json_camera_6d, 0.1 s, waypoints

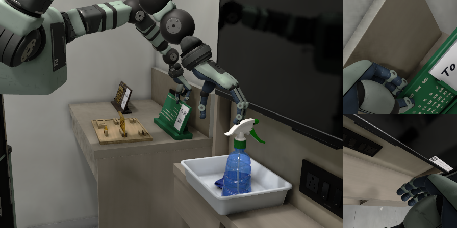R 101 3 819, -3 96 26, 94 12 -32, 61, tips 13 3 105, 17 76 105, 3 76 105, -11 76 102. L 37 -51 1707, -30 94 16, -91 -23 -36, 4, tips 12 -29 105, 20 -46 105, 5 -45 105, -8 -37 47. Base. Camera 507, 2 -97 -25
{"right": {"position": [0.101, 0.003, 0.819], "rotation": [0.338, -0.239, 0.910, 0.941, 0.117, -0.319], "gripper": 0.061, "thumb": [0.013, 0.003, 0.105], "index": [0.017, 0.076, 0.105], "middle": [0.003, 0.076, 0.105], "ring": [-0.011, 0.076, 0.102]}, "left": {"position": [0.037, -0.051, 1.707], "rotation": [0.299, 0.250, -0.921, -0.907, -0.226, -0.355], "gripper": 0.004, "thumb": [0.012, -0.029, 0.105], "index": [0.020, -0.046, 0.105], "middle": [0.005, -0.045, 0.105], "ring": [-0.008, -0.037, 0.047]}, "base": [0.000, 0.000, 0.000]}

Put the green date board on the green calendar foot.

{"right": {"position": [0.101, 0.003, 0.818], "rotation": [0.340, -0.241, 0.909, 0.940, 0.121, -0.319], "gripper": 0.061, "thumb": [0.013, 0.003, 0.104], "index": [0.018, 0.077, 0.105], "middle": [0.003, 0.076, 0.105], "ring": [-0.011, 0.076, 0.102]}, "left": {"position": [0.035, -0.044, 1.718], "rotation": [0.324, 0.209, -0.923, -0.869, -0.320, -0.378], "gripper": 0.000, "thumb": [0.014, -0.041, 0.100], "index": [0.018, -0.042, 0.104], "middle": [0.005, -0.039, 0.103], "ring": [-0.008, -0.037, 0.047]}, "base": [0.000, 0.000, 0.000]}
